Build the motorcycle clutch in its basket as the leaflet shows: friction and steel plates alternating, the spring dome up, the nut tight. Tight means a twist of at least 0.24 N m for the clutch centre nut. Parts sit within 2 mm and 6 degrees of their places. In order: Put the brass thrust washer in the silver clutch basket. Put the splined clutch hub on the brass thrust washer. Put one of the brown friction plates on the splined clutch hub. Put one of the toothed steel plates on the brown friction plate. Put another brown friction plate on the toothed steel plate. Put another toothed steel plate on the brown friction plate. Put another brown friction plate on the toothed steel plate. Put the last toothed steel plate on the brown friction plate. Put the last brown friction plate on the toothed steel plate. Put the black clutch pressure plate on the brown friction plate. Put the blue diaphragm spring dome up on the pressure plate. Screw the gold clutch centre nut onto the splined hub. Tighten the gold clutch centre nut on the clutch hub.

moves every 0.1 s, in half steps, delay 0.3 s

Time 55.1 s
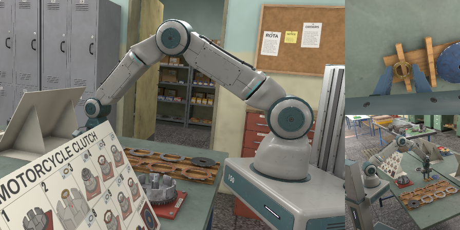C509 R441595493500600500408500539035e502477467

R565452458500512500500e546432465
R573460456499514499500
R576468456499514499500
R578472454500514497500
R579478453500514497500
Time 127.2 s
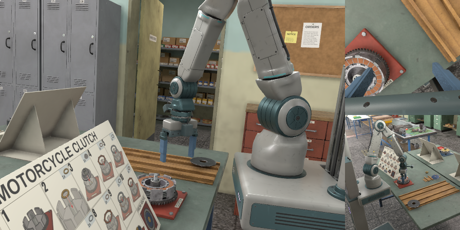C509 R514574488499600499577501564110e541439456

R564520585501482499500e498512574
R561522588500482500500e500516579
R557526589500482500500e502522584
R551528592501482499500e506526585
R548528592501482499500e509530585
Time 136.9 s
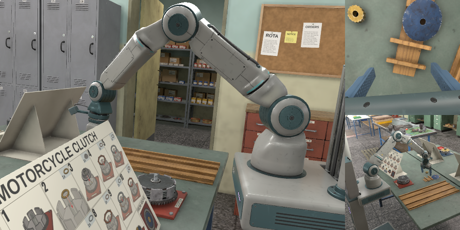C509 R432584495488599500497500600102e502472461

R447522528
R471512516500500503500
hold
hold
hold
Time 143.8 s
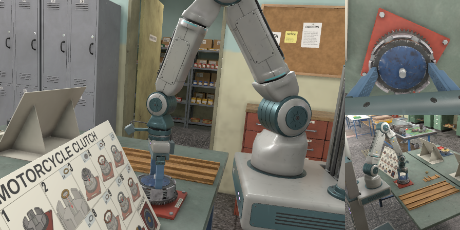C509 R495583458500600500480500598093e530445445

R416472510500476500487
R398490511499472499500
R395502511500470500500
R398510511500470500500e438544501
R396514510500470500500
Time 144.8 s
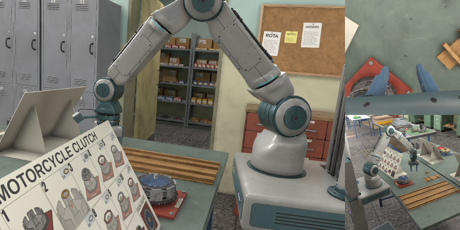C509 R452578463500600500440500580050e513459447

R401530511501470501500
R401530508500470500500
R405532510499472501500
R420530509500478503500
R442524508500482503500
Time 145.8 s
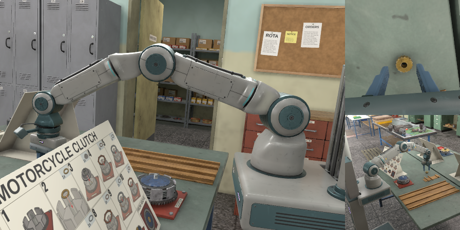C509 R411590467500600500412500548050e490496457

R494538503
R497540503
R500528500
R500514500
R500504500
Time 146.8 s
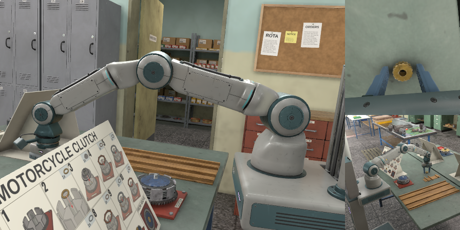C509 R410598467500600500412500548035e489502458

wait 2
R500470500e503484489
R506444500500498500500e512460489
R538438494500486500500
R578448492501472499500
R597454489501466499500
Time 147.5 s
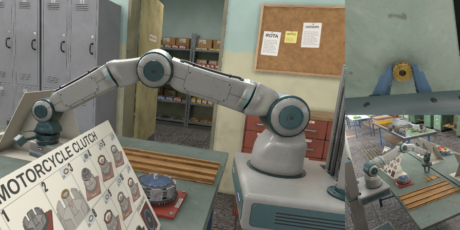C509 R410592467500600500412500547035e490498456

R601462487500468500500
R601468487499468499500
R602470489500466497500
R602472489501466499500
R601474487500466500500
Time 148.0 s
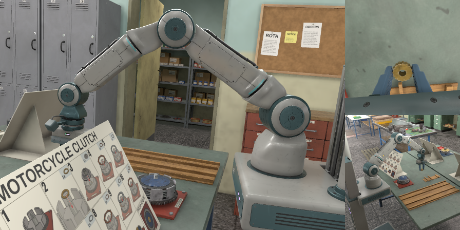C509 R435581464499600500402499520035e504469456

R602478489499468499500
R605480489500468497500
R605484489501468499500
R604488488500466500500e562454496
R604494488499466499500
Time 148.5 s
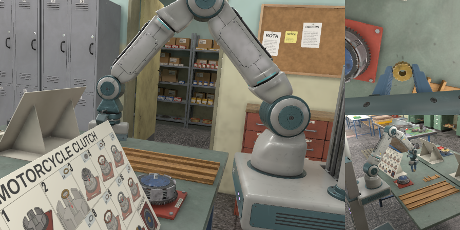C509 R463574462500600500401500489035e522451458

R601498487500468497500
R585506491501474499500
R565512493500480500500
R534508495499488499500
R510502499
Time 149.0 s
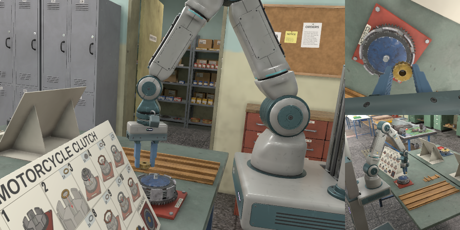C509 R491574458500600500408500460035e537441458

hold
hold
hold
R501504501
R501508501
R501510501
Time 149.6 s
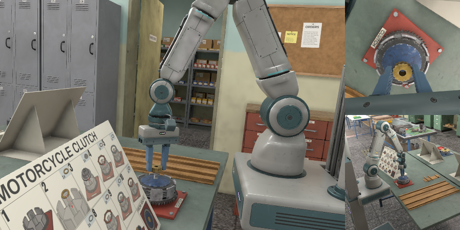C509 R495575458500600500411500455035e538440458

R501512499
R501512499
R500510500
R500496500
hold
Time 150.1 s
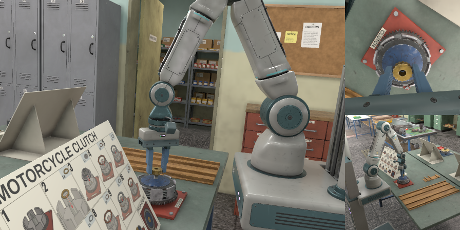C509 R495577458500600500410500455035e536442458

hold
hold
hold
hold
hold
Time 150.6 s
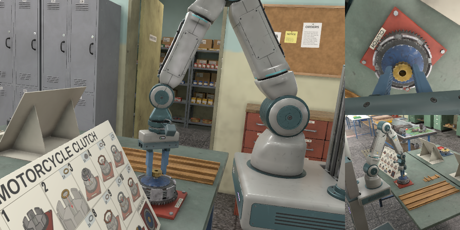C509 R495577458500600500410500455035e536441458

R501498499
hold
R500504500
R501508501
R500500500
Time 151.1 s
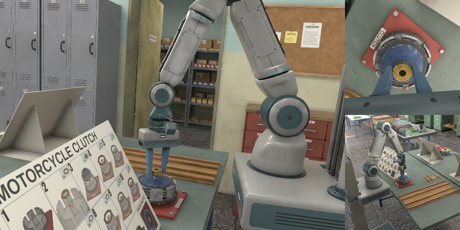C509 R495577458500600500410500455035e537441458

hold
hold
hold
hold
hold
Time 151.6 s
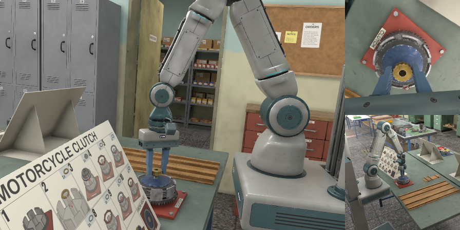C509 R495577458500600500411500455035e536441458

R500498500500542500500
R500498500500586500500
R501500499500600500500
R501500501500600500500
R501500501500600500500
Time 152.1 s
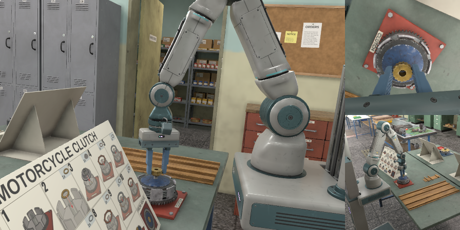C509 R495577458500600500400500495035e536441456

R503500500500600500500
R503500500501600499500
R501502501500602497500
R501502501499602499500e495506466
R504502502500600500500
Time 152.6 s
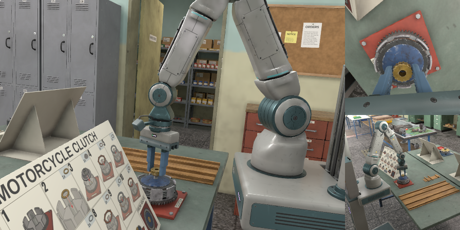C509 R495577458500600500439499579035e536441448

R504500499500600500500
R504502502499600499500
R503502500499600499500
R503502500500600500500
R504502499500600500500
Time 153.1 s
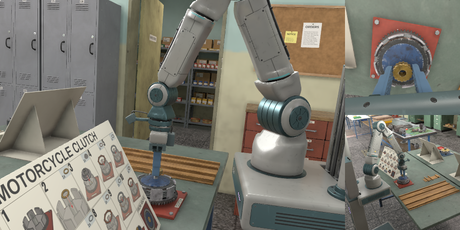C509 R495577458499600500521500598035e536443440

R503502500499600499500e494514459
R503502500499602499500
R503502500500602500500
R504502499500600500500
R503502500500600500500
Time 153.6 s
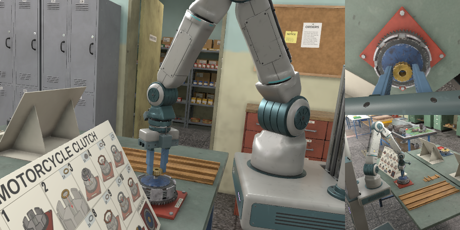C509 R495577458500600500592500539035e535446430

R501502499500600500500
R501502499499600501500e494524453
R503500500499600501500
R501500499500594500500
R501500499500558500500
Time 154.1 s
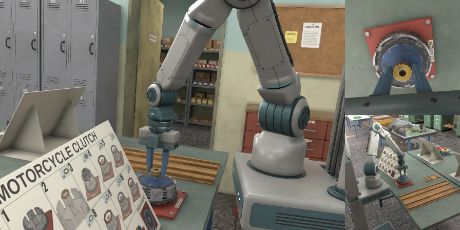C509 R495578458500600500585500447035e534451418

R500500500500520500500
hold
hold
R500500500500500500510
R500500500500500500508
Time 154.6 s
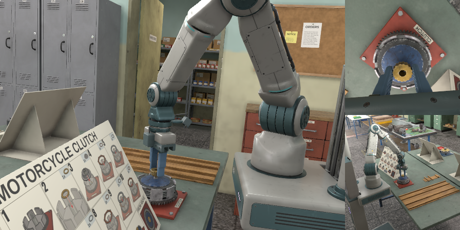C509 R495578458500600500552500415035e534455412

hold
hold
R501498501500492500500
R501498501500456500500
R500500500500418500500
R500500500500400500500e503478541
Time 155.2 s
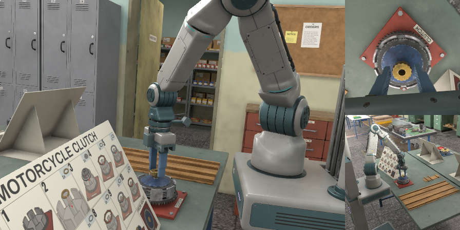C509 R495578458500600500553500415043e534454412

R500500500499396499500
R500500500500396497500
R499500501500398500500
R500500500500398500500
R500498500500398500500
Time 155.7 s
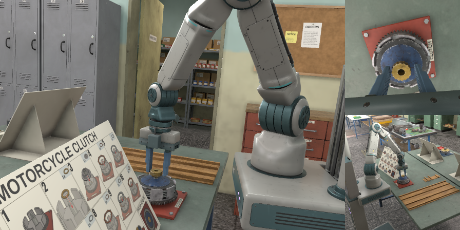C509 R495578458500600500600500490043e534448424

R499498499501398499500
R500500500501398499500e502492531
R501500499499396499500
R500500500499398499500
R499500501500398500500
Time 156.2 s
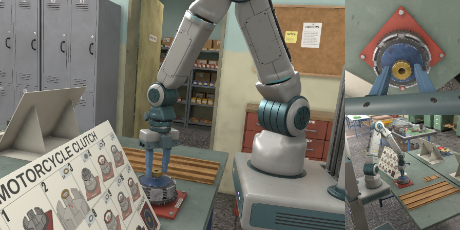C509 R495578458500600501564500577043e535444435

R500500500500398500500
R501500499500398500500e502496526
R500500500501396499500
R500500500501396499500
R500500500500398500500
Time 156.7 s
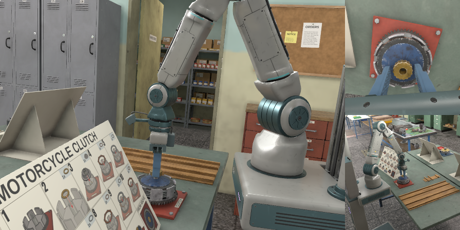C509 R495578458500600500472500596043e536442444

R500500500500398500500
R500500500500398500500
R499500499500398500500
R500500500500404500500
R500498500500442500500
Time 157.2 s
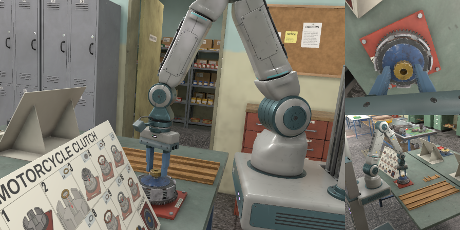C509 R495578458500600500404500529043e536442452

R501500499500480500500
R501500499
R500500500500500500460
R500500500500502500460
R501500501500502500466
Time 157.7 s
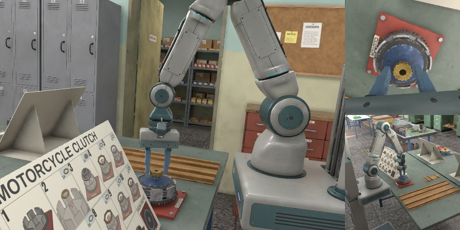C509 R495578458500600500401500483043e536441456

hold
R501500501500508500500
R501500501500544500500
R501500501500582500500e497500470
R501500501500600500500
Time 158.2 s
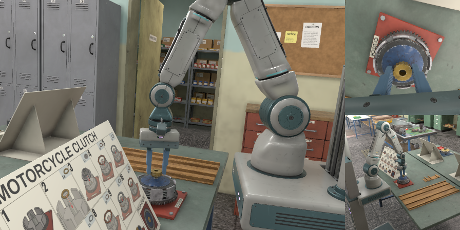C509 R495577458500600500401500484035e536441456

R504500502500606500500
R504500502500606500500
R504500502499604499500
R506500500499604499500
R507500502500606500500
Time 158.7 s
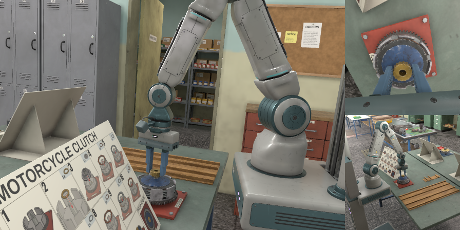C509 R495578458500600500426499567035e536442449

R507500502500606500500e500506462
R508500500499606499500
R507500499499606499500
R507500499499604499500
R507500499499604499500
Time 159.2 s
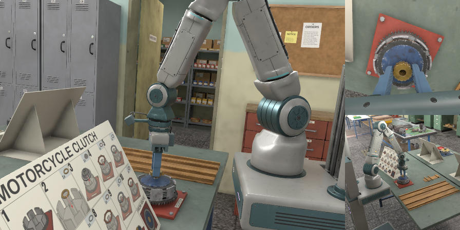C509 R495578458499600500515500599035e535443440

R507500499499606499500
R506500497499606501500e499516455
R506500497499604501500
R506500497499604501500
R504500496499606501500
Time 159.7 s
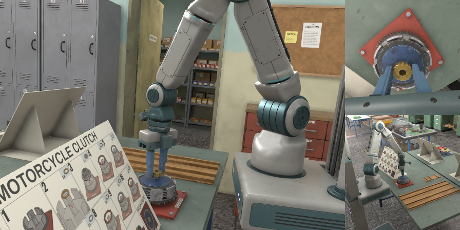C509 R495578458500600500591500542035e535446430

R504500496499606501500
R503500497499604501500
R503500497499604501500
R503500497500598500500e497528450
R501500499500562500500
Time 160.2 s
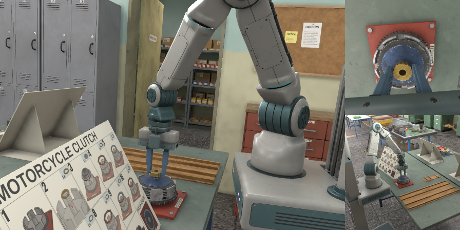C509 R495578458500600500590500457035e534451418

hold
R501500499501506501500
hold
R501500499500500500500
hold
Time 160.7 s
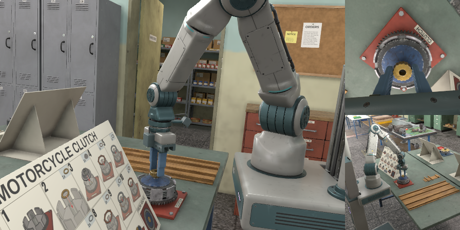C509 R495578458500600500553500415035e534455412

R501500499500500500510
R501500499500500500509
hold
hold
R499500501500494500500
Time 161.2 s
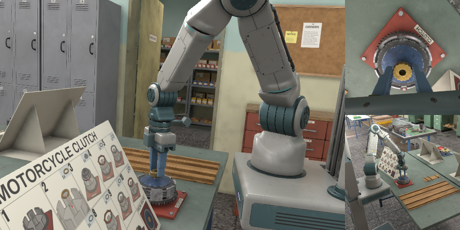C509 R496578458500600500553500415044e534455412

R500500500500456500500
R500500500500418500500
R499500501500400500500
R499500501501396499500
R500498500501398499500e503482538
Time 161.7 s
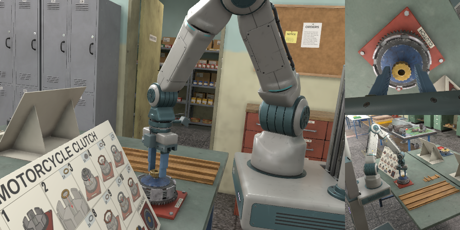C509 R496578458500600500577500436044e534452416

R500498500499398499500
R500500500499396499500
R500500500500398500500
R500500500500398500500
R500500500501398499500e502490531
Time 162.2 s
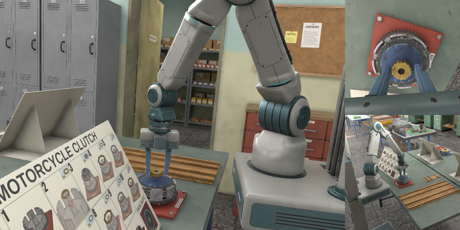C509 R495578458500600500596500529044e535446429

R500500500501398499500
R499500499500396500500
R500498500499396499500
R501500501501398499500
R500500500500398500500e502496526
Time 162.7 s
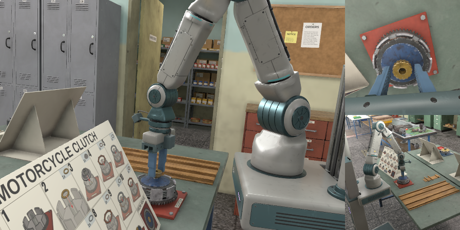C509 R495578458500600500520500598044e535443439

R501500499500398500500
R500500500500398500500
R500500500500398500500
R499500499500398500500
R500500500501398499500
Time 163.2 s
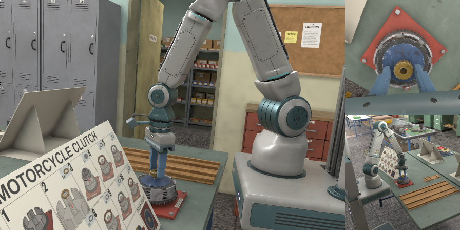C509 R496578458500600500437500578044e536442447

R500498500501398499500
R500498500500404500500
R500500500500440500500
R500502500500480500500
hold
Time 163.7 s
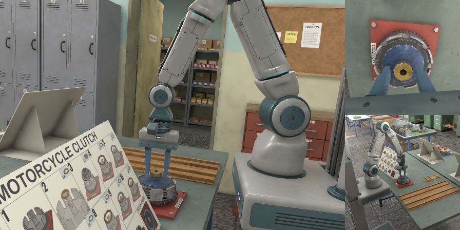C509 R495578458500600500401500487044e536442456

R501500499500502500460
R501498501500500500460
R501498501500500500465
hold
R501498501500508500500
